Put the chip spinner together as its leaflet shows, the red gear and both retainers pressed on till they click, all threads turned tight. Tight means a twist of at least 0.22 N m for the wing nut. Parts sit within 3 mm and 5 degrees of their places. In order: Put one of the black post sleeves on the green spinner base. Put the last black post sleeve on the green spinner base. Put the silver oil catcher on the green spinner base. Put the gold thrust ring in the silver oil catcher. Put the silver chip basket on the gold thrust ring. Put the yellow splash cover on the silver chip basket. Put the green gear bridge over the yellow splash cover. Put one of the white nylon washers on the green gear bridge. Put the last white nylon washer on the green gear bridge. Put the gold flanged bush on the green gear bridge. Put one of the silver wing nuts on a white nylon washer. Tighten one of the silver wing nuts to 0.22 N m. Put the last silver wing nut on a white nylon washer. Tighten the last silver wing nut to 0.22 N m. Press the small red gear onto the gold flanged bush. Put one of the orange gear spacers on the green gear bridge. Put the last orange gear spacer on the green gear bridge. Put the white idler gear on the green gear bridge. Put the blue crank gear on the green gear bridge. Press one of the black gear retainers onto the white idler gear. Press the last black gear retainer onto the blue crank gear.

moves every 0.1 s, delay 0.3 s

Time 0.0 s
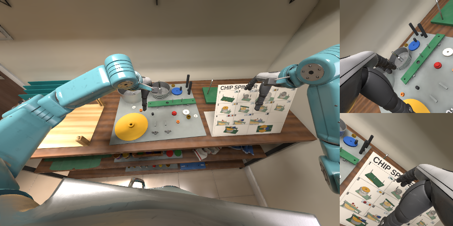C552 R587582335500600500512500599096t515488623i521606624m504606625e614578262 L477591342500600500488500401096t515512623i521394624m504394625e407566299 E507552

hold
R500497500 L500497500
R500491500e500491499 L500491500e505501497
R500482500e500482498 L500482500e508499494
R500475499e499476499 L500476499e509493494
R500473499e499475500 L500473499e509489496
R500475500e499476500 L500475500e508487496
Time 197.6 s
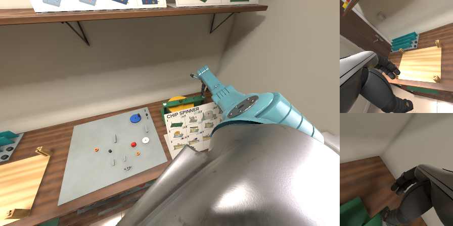C547 R572634427499600500578501562046t517513625i524574625m506575625e562577338 L363560219500600500589500455060t515491625i523416626m507415626e397553149 E451548

R502501480t492505499
R495501481t491501500
R488502485t490498500
R483502491t491494500
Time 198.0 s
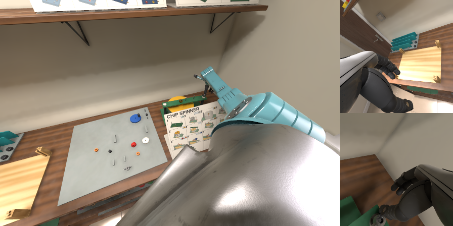C547 R576634422499600501578500562037t523523624i524574625m506575625e570580333 L363560219500600500589500455060t515491625i523416626m507415626e397553149 E451548

R481502499t494493500
R482501506t498492501
R487501513t501493501
R493500517
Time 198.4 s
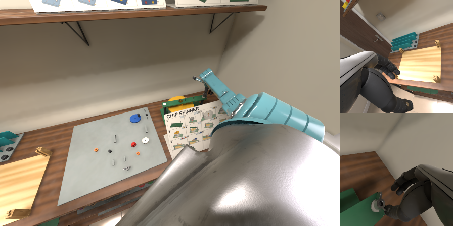C547 R572634418499600500578500562035t512525623i524574625m506575625e570583331 L363560219500600500589500455060t515491625i523416626m507415626e397553149 E451548

R501500517t505496501
R507500516t506499501
R513500512t507501501
R516500507t506504500
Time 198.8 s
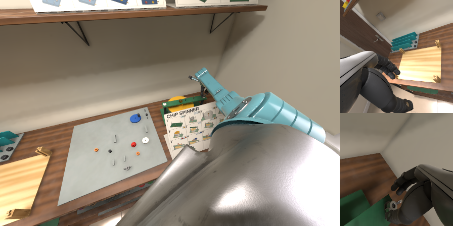C547 R567635423499600500578501563043t509517624i524574625m506575625e563580336 L363560219500600500589500455060t515491625i523416626m507415626e397553149 E451548

R518500500t505507500
R517500493t502509499
R514501487t499509499
R509501482t495508499
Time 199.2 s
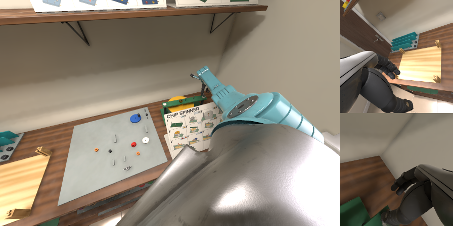C547 R572634427499600500578501562048t517512625i524574625m506575625e562577338 L363560219500600500589500455060t515491625i523416626m507415626e397553149 E451548

R502501480e522507484
R494501481t491501500
R488502486t490497500
R483503491t491494501
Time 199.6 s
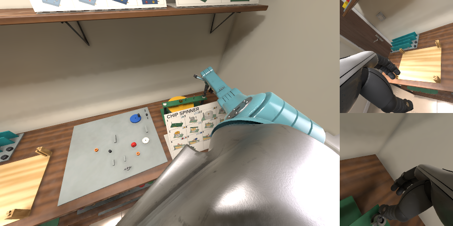C547 R576634422499600501578500562036t522524624i524574625m506575625e570580333 L363560219500600500589500455060t515491625i523416626m507415626e397553149 E451548

R481502499t494492501
R483501507t498492501
R488500513t500493501
R493500516t503495500
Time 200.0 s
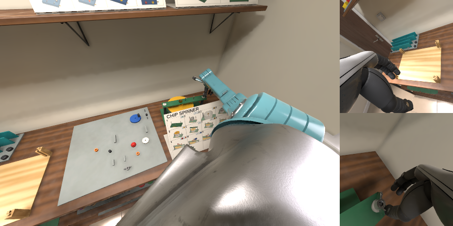C547 R571635418499600500578500562035t512525624i524574625m506575625e570582331 L363560219500600500589500455060t515491625i523416626m507415626e397553149 E451548

R501500517t505497500
R507500516t506499500
R513500512t507502500
R517500506t506504500
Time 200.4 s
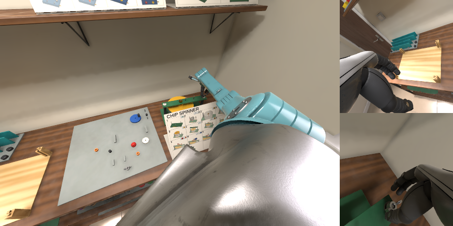C547 R567635423499600500578501563043t509516624i524574625m506575625e563580337 L363560219500600500589500455060t515491625i523416626m507415626e397553149 E451548

R518500499t505506500
R517500492t502508500
R514501486t498509500
R510501482t494508500
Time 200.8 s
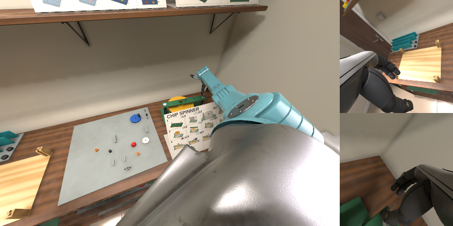C547 R572635427499600500578501563047t517512624i524574625m506575625e562577338 L363561219500600500589500455060t515491625i523416626m507415626e397553149 E451548

R506501485t492505500
Rt490501500
R500502497t490499500
Rt492497500
